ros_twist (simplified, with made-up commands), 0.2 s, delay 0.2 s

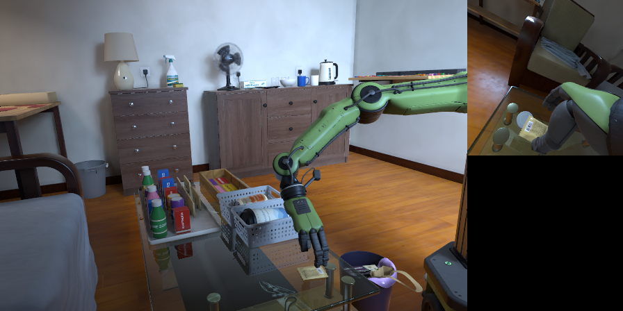R 299 -649 479, -3 11 -99, 94 34 1, 65, tips 15 7 124, 24 87 125, 7 87 125, -10 40 66. Base. Camera 1012 -680 903, -95 -21 -24, -21 98 -4

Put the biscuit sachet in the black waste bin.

twist: {linear: {x: 0.002, y: -0.002, z: -0.065}, angular: {x: -0.17, y: -0.04, z: -0.12}}
gripper: {position: 0.066}
thumb: {thumb_x: 0.000, thumb_y: 0.000, thumb_z: 0.000}
index: {index_x: 0.000, index_y: 0.000, index_z: 0.000}
middle: {middle_x: 0.000, middle_y: 0.000, middle_z: 0.000}
ring: {ring_x: 0.000, ring_y: 0.000, ring_z: 0.000}
cmd_vel: {linear: {x: 0.000, y: 0.000}, angular: {z: 0.00}}
